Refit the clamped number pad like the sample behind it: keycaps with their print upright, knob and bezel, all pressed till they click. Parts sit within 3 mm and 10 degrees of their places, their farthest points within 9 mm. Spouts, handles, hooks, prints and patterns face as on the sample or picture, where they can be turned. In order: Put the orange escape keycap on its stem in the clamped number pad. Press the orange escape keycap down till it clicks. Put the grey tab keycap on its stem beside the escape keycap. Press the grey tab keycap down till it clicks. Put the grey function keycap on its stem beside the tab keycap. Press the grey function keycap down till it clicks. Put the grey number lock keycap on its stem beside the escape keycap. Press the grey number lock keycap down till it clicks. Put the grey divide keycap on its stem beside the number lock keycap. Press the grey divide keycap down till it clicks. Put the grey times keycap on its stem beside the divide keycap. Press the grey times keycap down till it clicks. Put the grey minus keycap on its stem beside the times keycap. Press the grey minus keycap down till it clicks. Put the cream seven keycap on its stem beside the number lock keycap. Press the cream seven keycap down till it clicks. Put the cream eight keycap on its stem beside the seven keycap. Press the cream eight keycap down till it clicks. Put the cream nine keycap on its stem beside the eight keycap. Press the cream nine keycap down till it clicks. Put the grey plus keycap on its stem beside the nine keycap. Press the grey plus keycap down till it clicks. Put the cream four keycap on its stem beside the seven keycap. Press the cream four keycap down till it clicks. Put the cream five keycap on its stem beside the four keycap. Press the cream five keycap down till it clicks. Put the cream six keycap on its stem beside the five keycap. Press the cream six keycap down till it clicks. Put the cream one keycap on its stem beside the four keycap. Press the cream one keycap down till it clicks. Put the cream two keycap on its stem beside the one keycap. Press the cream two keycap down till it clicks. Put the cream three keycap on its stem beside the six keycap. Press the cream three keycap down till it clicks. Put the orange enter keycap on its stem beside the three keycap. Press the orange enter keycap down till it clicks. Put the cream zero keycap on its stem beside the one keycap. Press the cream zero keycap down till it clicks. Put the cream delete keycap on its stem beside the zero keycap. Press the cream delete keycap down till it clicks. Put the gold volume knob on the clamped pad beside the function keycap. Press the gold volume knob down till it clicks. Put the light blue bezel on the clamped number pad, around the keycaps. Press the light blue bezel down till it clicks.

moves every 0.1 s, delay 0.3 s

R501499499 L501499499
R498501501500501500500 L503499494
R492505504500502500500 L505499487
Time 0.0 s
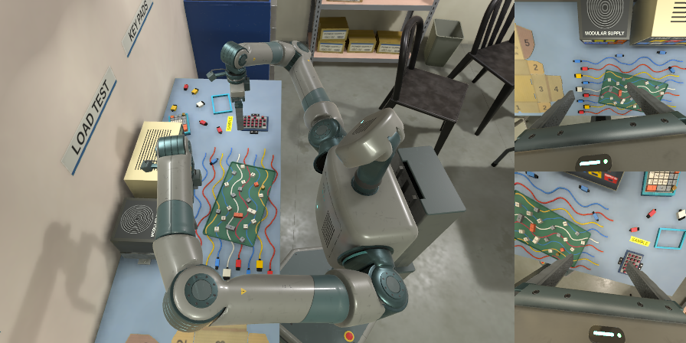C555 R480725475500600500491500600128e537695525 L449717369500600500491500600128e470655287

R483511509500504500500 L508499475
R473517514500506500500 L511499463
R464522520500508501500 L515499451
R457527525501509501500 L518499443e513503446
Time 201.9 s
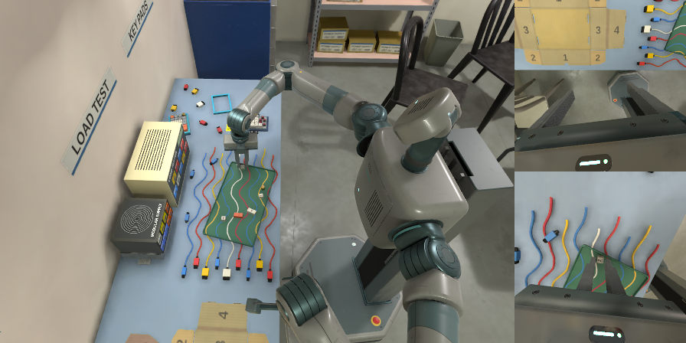C555 R481777453500600500600500505022e530715522 L516717285500600500491500600128e564675220

R493500500
R489500499
R488500499
hold
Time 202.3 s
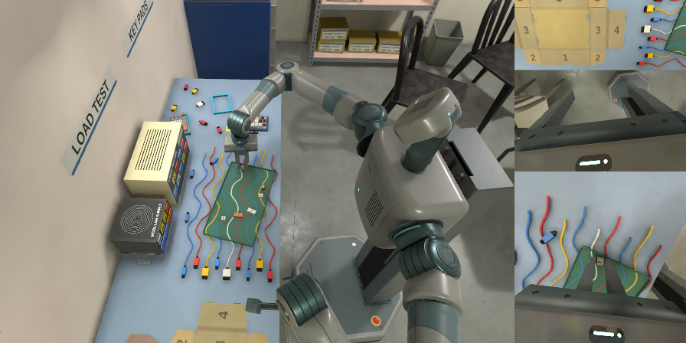C555 R481779453500600500600500504022e530716522 L516717285500600500491500600128e564675220

R498499500
R502499500
R502500500
R502501500
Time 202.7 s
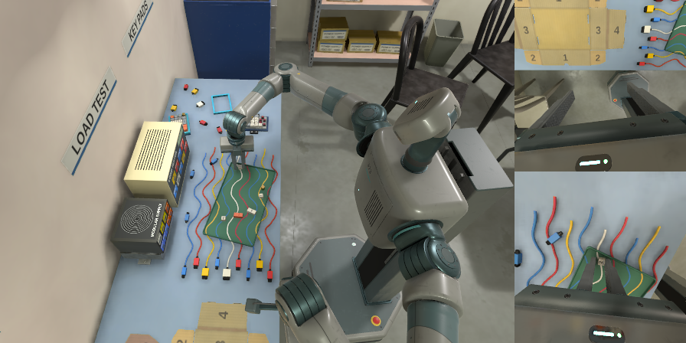C555 R477779453500600500600500504022e528716521 L516717285500600500491500600128e564675220

hold
hold
R501499500500500500491
hold
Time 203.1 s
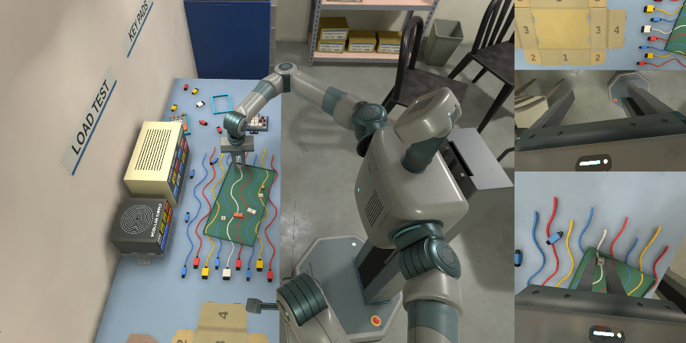C555 R478780453500600500600500504022e528716521 L516717285500600500491500600128e564675220

hold
hold
hold
hold
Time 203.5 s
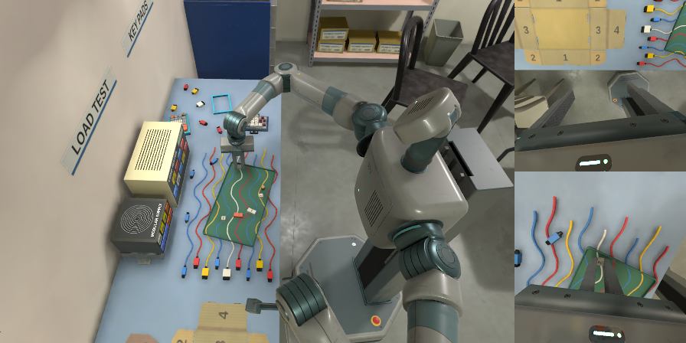C555 R478780453500600500600500504016e528716521 L516717285500600500491500600128e564675220

R501492500
R502483502500501501500
R506475512
R511472525500502500500
R517478542500502500500
R521486553500503499500
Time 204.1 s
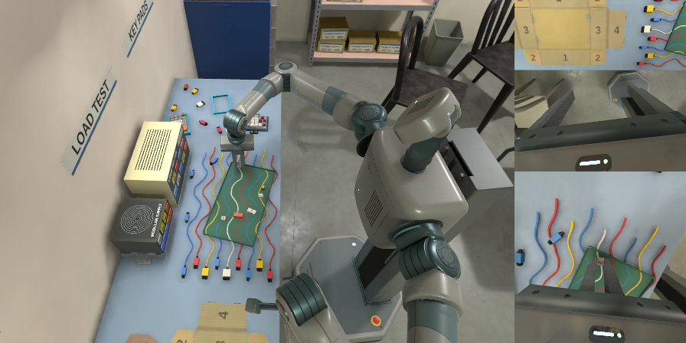C555 R478776454499600500600501504016e529715522 L516717285500600500491500600128e564675220

R525494561
R526497563500502500500
R526499564501502500500
R526499563501502500500
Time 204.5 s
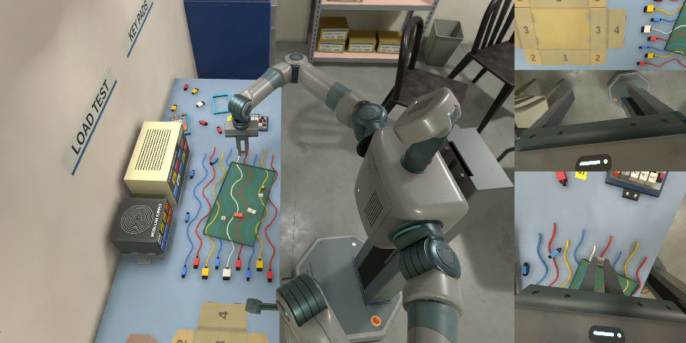C555 R484770469500600499600500501016e543709531 L516717285500600500491500600128e564675220

R525499563501502500500
R525499563500502500500
R524499561500503500500
R523499556
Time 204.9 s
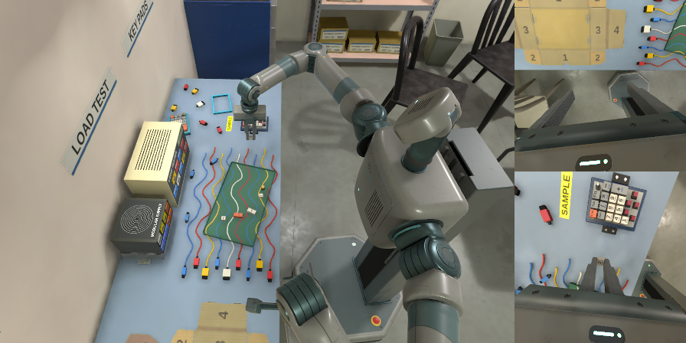C555 R491770488500600500600500499016e557705538 L516717285500600500491500600128e564675220

R519501545501503500500
R514502533
R508502519
R504501509
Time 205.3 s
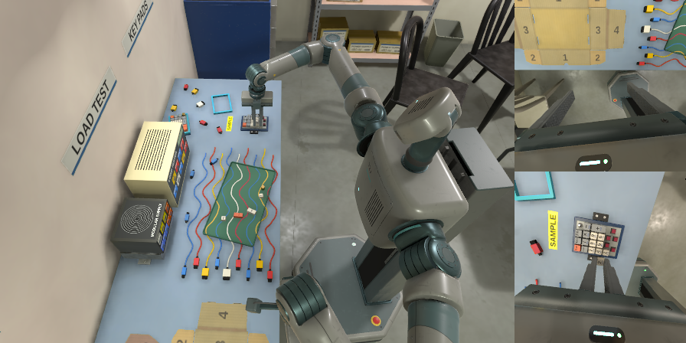C555 R498770508500600499600500496016e575699542 L516717285500600500491500600128e564675220

hold
hold
hold
hold
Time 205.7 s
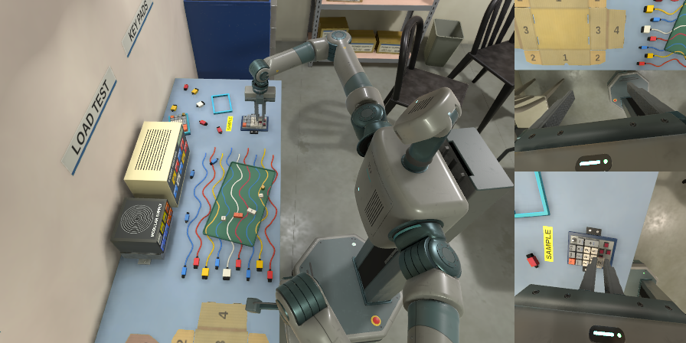C555 R501771515500600500600500495016e581696543 L516717285500600500491500600128e564675220

hold
hold
R501499498
hold
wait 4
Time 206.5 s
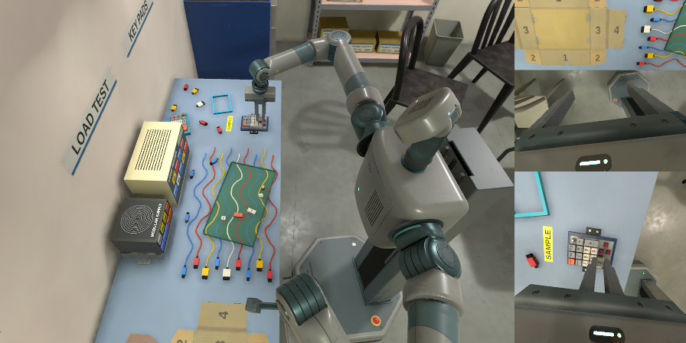C555 R501771515500600500600500495016e581696543 L516717285500600500491500600128e564675220

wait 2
R501503500
R501508500
R501510500
R501510500500500500510
R501506499500500500504
hold
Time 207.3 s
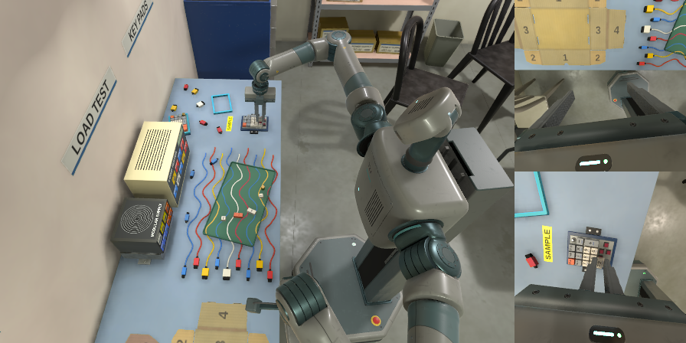C555 R501772515500600500600500495016e581696543 L516717285500600500491500600128e564675220

hold
hold
hold
hold
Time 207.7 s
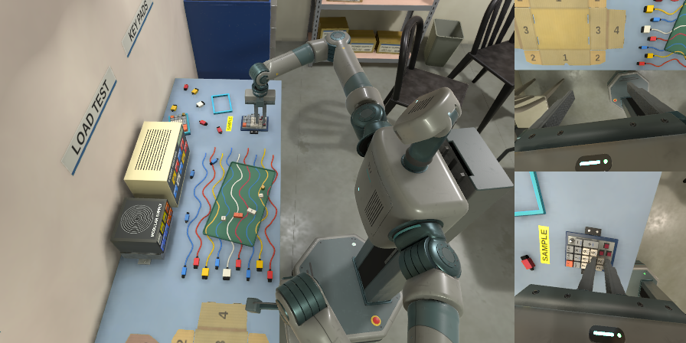C555 R501775515500600500600500495020e580696543 L516717285500600500491500600128e564675220

R501497501
R501495503500500501480
hold
R501496502
hold
R501500500
R501506500
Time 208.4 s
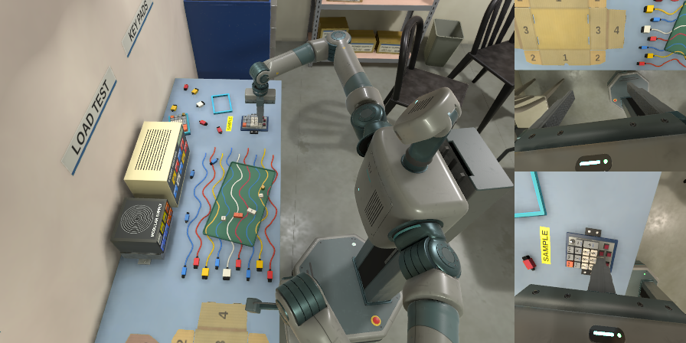C555 R501774516499600500600501495000e581696543 L516717285500600500491500600128e564675220

R502514500
R501519500
R501524500
R501525500
